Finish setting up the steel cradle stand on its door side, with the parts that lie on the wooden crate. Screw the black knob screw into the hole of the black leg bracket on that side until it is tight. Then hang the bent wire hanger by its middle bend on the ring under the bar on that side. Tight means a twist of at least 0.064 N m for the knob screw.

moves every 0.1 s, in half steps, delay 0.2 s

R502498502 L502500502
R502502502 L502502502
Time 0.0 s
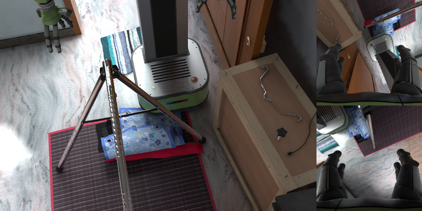C556 R381769513507599490482492402126t518426647i518574647m482574647r482426647e425732574 L540769541489599493403491522126t518574647i518426647m482426647r482574647e537735616

R502510502e500512500 L500510502e500512500
R500522502e500524500 L500522502e500524500
R500532502e500534500 L502532502e500534500
R500540502e500542500 L502542502e500540500
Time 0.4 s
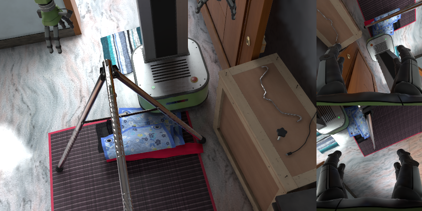C556 R382772513507599491482492402126t518426647i518574647m482574647r482426647e425735574 L540772541490599493403491522126t518574647i518426647m482426647r482574647e537738616

R502550502e502550502 L500552502e500548502
R502552502e502550502 L500554502e500552500
R502548502e500548500 L500548502e500550500
R500546502e500548500 L502546502e500548500
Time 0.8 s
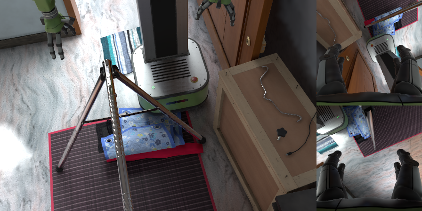C556 R382781513507599491482492402126t518426647i518574647m482574647r482426647e425742574 L540781541490599493403491522126t518574647i518426647m482426647r482574647e537745616

R500544502e500546500 L502546502e500546500
R500544502e500544500 L500544502e500544500
R500542502e500544500 L500542502e500544500
R502542502e500546500 L502542502e500544500
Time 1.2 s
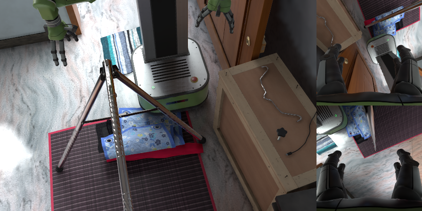C556 R381792513507599491482492402126t518426647i518574647m482574647r482426647e425754575 L540792541490599493403491522126t518574647i518426647m482426647r482574647e537758616

R502542502e500544500 L502542502e500544500
R502542502e500542500 L500542502e500542500
R500540502e500542500 L500542502e500542500
R500540502e500542500 L500542502e500542500
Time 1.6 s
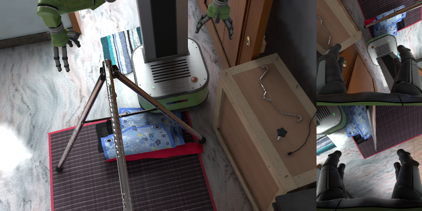C556 R382802513507599491482492402126t518426647i518574647m482574647r482426647e425764575 L540801541490599493403491522126t518574647i518426647m482426647r482574647e537767616

R500540502e500542500 L502542502e500542500
R502540502e500542500 L502542502e500542500
R502540502e500542500 L502542502e500542500
R500538500e500540500 L500538502e500540500
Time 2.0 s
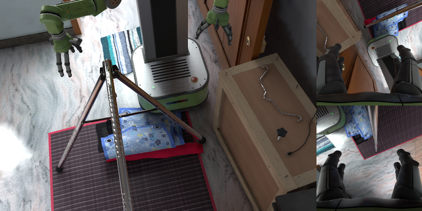C556 R382811513507599491482492402126t518426647i518574647m482574647r482426647e425773575 L540811541490599493403491522126t518574647i518426647m482426647r482574647e537776616

R500532500e500536500 L500530500e500534498
R502522502e498528498 L500522500e502528496
Re498514498 Le500516498
hold
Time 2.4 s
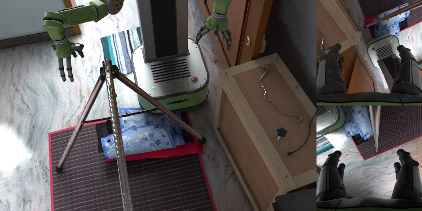C556 R382818513507599491482492402126t518426647i518574647m482574647r482426647e425780574 L540817541489599493403491522126t518574647i518426647m482426647r482574647e537783616

R500498502
hold
hold
L506500496498492500500t500498500i500502500m500502500r500498500
L511500489498480500500t500493500i500507500m500507500r500493500
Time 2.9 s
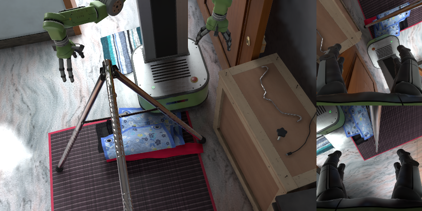C556 R382818513507599491482492402126t518426647i518574647m482574647r482426647e425781574 L540818541490599493403491522126t518574647i518426647m482426647r482574647e537784616

L518498477496466500500t500488500i500512500m500512500r500488500
L525496468496452498500t500489500i500511500m500511500r500489500
L531496458494440498500t500492500i500511500m500511500r500489500e505518466
L536496451492430499500t500494500i500511500m500511500r500489500e506512468
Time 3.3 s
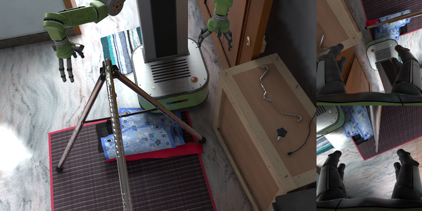C556 R382818513507599491482492402126t518426647i518574647m482574647r482426647e425781574 L542818538491599490401492509117t518566647i518434647m482434647r482566647e537786614

L536498449490426499500t500495500i500511500m500511500r500489500e506510468
L536496447488424501500t500495500i500511500m500511500r500489500
L538500447486424503500t500493500i500511500m500511500r500489500
L540500447484424505500t500492500i500504500m500504500r500496500
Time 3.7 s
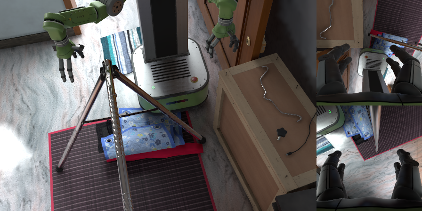C556 R382818513507599490482492402126t518426647i518574647m482574647r482426647e425781574 L550817526499598482411491455090t518555647i518449647m482449647r482551647e539790604

L538502449482426505500t500491500i500505500m500505500r500495500
L536504449481426507500t500491500i500504500m500504500r500496500
L536504449479428508500t500501500i500505500m500505500r500495500
L538506447477428510500t500493499i500517497m500517497r500483497
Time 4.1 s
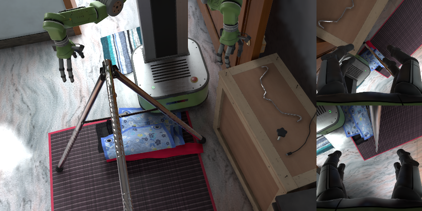C556 R382818513507599491482492402126t518426647i518574647m482574647r482426647e425781574 L558818514508596473449481416072t518545647i518457647m482457647r482543647e540796595

L538508447475428512500t500497500i500501500m500501500r500499500
L538510447475428514500t500490499i500508499m500508499r500492499
L538510449473430516500t500499500i500492501m500492501r500508501
L538512449471430516500t500501500
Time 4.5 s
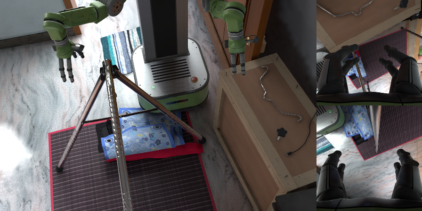C556 R382818513507599491482492402126t518426647i518574647m482574647r482426647e425781574 L566819502516592465501464407058t518540647i518466646m482466646r482534646e542801588

L538514449469432518500
L536516447468432520500t500502500
L536516447466434521500i500499500r500501500
L536518447464436521500
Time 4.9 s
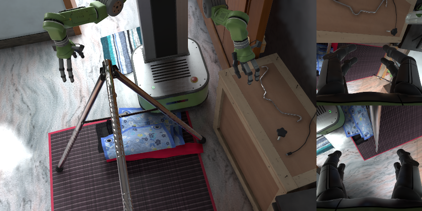C556 R382818513507599491482492402126t518426647i518574647m482574647r482426647e425781574 L574822491524588458545452425062t518539647i518461647m482461647r482539647e544803584

L538520449464436523500
L538522449462438525500
L538522449460440525500
L536524449460440527500
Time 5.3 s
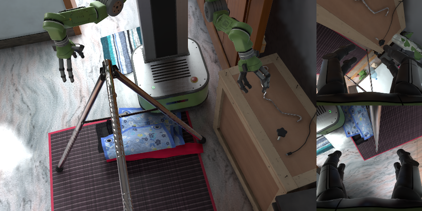C556 R382818513507599491482492402126t518426647i518574647m482574647r482426647e425781574 L582825479532581451580450468064t518540646i518460647m482460647r482540647e545805579

L536526449458442529500
L538528447456444529500
L538530449458448529500
L536532451462456527500
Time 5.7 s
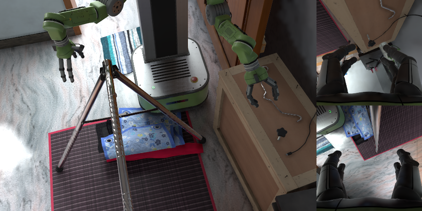C556 R382818513507599491482492402126t518426647i518574647m482574647r482426647e425781574 L591831466540572444592469526064t518540646i518460647m482460647r482540647e547804573

L531532456468466520500
L527528464477476514500
L518522475487486509500
L513516485494494504500
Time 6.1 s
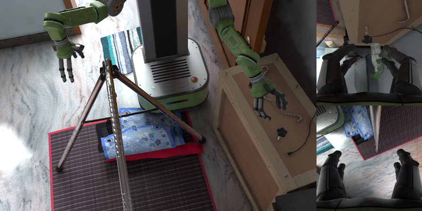C556 R382818513507599491482492402126t518426647i518574647m482574647r482426647e425781574 L599838455546566440582495557064t518540646i518460647m482460647r482540647e550802566

L506510494
hold
hold
hold
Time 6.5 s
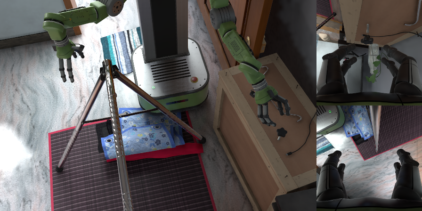C556 R382818513507599491482492402126t518426647i518574647m482574647r482426647e425781574 L601841452547564439579500561064t518540646i518460647m482460647r482540647e551801564

hold
hold
L502498502
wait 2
L500498502
hold
L500500498
L505504492
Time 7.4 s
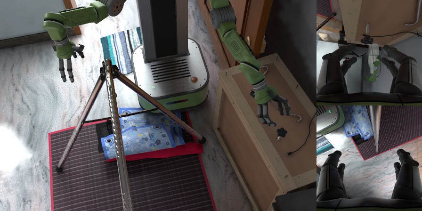C556 R382818513507599491482492402126t518426647i518574647m482574647r482426647e425781574 L601840452547564439579500561064t518540646i518460647m482460647r482540647e551801564

L509510487
L512516481
L516520473
L520526469
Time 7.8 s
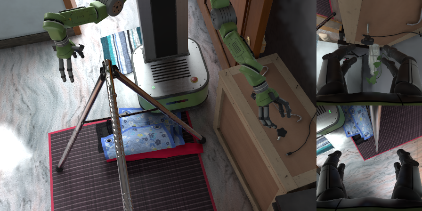C556 R382818513507599491482492402126t518426647i518574647m482574647r482426647e425781574 L603843449547564439579500561064t518540646i518460647m482460647r482540647e552798561

L518524471
L516520477
L511514485
L507510492
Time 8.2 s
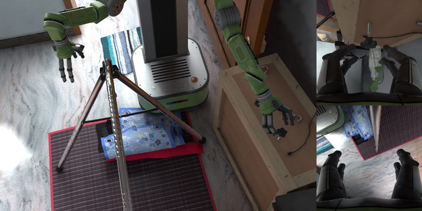C556 R382818513507599491482492402126t518426647i518574647m482574647r482426647e425781574 L607848442547564439579500561064t518540646i518460647m482460647r482540647e555791553

L504504496
hold
hold
L500500504
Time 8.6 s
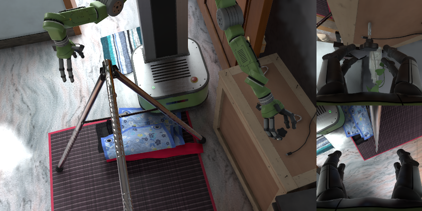C556 R382818513507599491482492402126t518426647i518574647m482574647r482426647e425781574 L608850441547564439579500561064t518540646i518460647m482460647r482540647e556788550

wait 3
L500498504
L498498506t500497500i500503500m500503500r500497500
Lt500492500i500508500m500508500r500492500
Lt500488500i500512500m500512500r500488500
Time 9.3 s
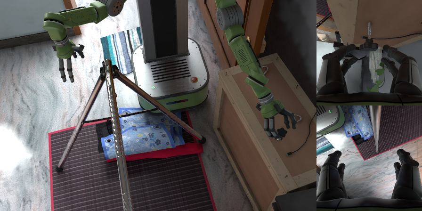C556 R382818513507599491482492402126t518426647i518574647m482574647r482426647e425781574 L608850441547564439579500561063t518539646i518460647m482460647r482540647e556789551

Lt500488500i500512500m500512500r500488500
Lt500496500i500504500m500504500r500496500
Lt500493499i500510498m500510498r500490498
L500498502t500485495i500522493m500521493r500479493
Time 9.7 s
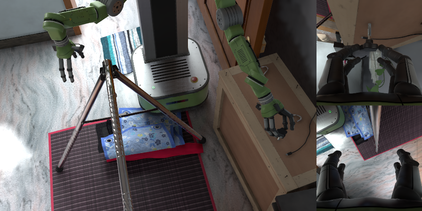C556 R382818513507599491482492402126t518426647i518574647m482574647r482426647e425781574 L607850441547564439579500561040t518527647i518472647m482472647r482528647e556789551

hold
L500496502t500485496m500513496r500487496
L500488502t500487496i500519494m500503500r500497500
L500478502t500488497i500517495m500497502r500502502
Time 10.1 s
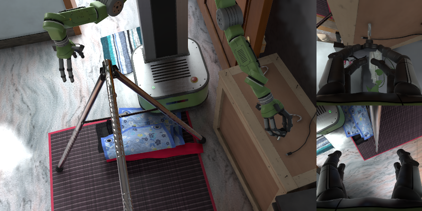C556 R382818513507599491482492402126t518426647i518574647m482574647r482426647e425781574 L607850441547564439579500561036t518525646i518474646m482491641r482509641e556789551

L500466502t500490497i500515496m500495502r500505502
L500458504t500491498i500513497m500494502r500506502
L500458502t500492498i500512497m500495502r500506502
L500472502i500511497
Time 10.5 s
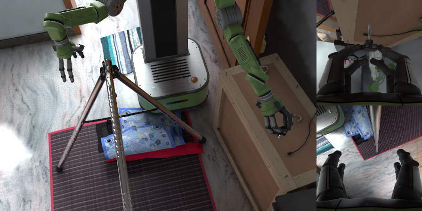C556 R382818513507599491482492402126t518426647i518574647m482574647r482426647e425781574 L607844441547564439579500561036t518526646i518473646m482488643r482512643e555791552

L502486502m500498501
hold
hold
hold
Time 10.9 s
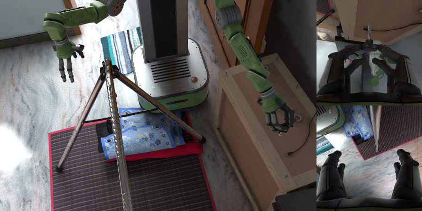C556 R382818513507599491482492402126t518426647i518574647m482574647r482426647e425781574 L607840441547564439579500561037t518526647i518473646m482485644r482515644e555791553

R494498506498502502500 L484492503502502502500i500513497m500501500r500499500
R487498511498504502500 L465488505504508502500
R477496518496508504500 L439480509506514504500
R466496523493510508500 L417472514508520505500t500491498
R455496531493514510500e501508514 L394464518511524507500m500501499r500499499e483514513
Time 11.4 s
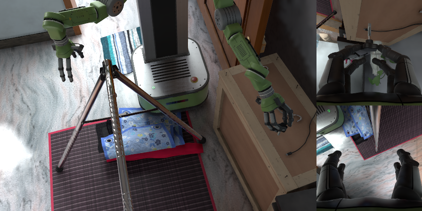C556 R380818514506599489480491402126t518426647i518574647m482574647r482426647e425782575 L602839442544566439582500558036t518526647i518473647m482485644r482515644e553793555

R449494534491516509500 L378460521513528507500t500490497i500514496m500502499r500498499
R447492534491516511500 L372456524513532507500m500501499r500499499
R447494536491516511500 L371458530513532507500t500491497
R447494536491518511500 L373454534514532505500i500513497m500499501r500501501
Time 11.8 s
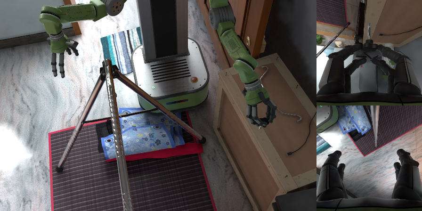C556 R370817520498599483471483406126t518426647i518574647m482574647r482426647e424785579 L579831446529573438591499542036t518526647i518473647m482487643r482514643e546797561

R447494536491518511500 L377454539514532505500
R447494536491516511500 L378452541512532503500t500490497i500514496m500500501r500499500
R447494536491516511500 L378450543512532503500m500501499r500499499
R447494536491518511500 L378448547512534503500
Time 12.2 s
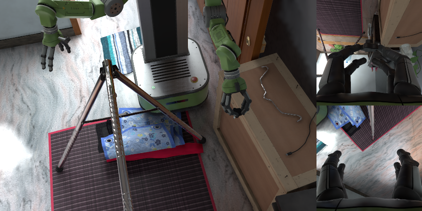C556 R358816528488597478461475412126t518426647i518574647m482574647r482426647e423788581 L552822453513579440598500520036t518525646i518473647m482486644r482514644e539798564

R449494536491518509500 L382448549510534503500
R455494533493514510500 L384448551506534500500
R464494527493512510500 L384448553506534500500
R472494520495508508500 L384446553504534500500
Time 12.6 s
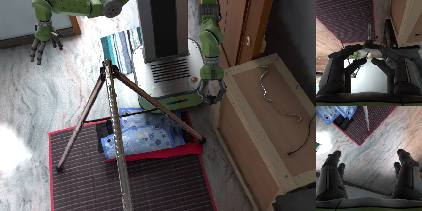C556 R346815535478594474452466419126t518426647i518574647m482574647r482426647e421791583 L526811463498583444600500496036t518525646i518473647m482487643r482513643e532797566

R483496513498506504500 L386446553502534502500i500515496
R493498508 L385446555500534502500
L383446555496532504500
L384446553494532504500
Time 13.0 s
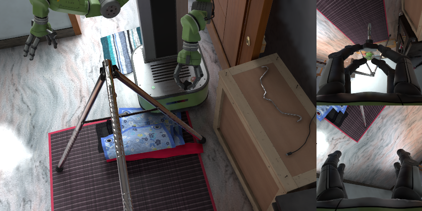C556 R341814538473592472450462422126t518426647i518574647m482574647r482426647e420792583 L504802473486584447597500475036t518525646i518473647m482487643r482513643e527795567

L384446553492532505500
L384444553489530507500
L384446551487530509500
L384448551485528513500
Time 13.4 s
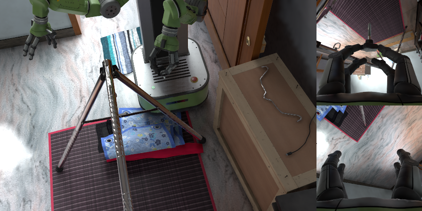C556 R340815538473592473449462423126t518426647i518574647m482574647r482426647e420792583 L478791485473581448588500453036t518525646i518473647m482487643r482513643e519792569

L388448549485526515500
L400452544485522515500
L415460539485518513500
L438470529489514511500
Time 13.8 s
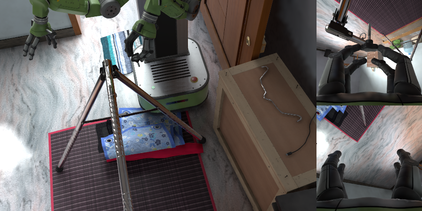C556 R340815538473592473449462423126t518426647i518574647m482574647r482426647e420792583 L450778496454571447576500435036t518525646i518473647m482487643r482513643e508790572

L460480519493510508500
L483490509
hold
L502498502
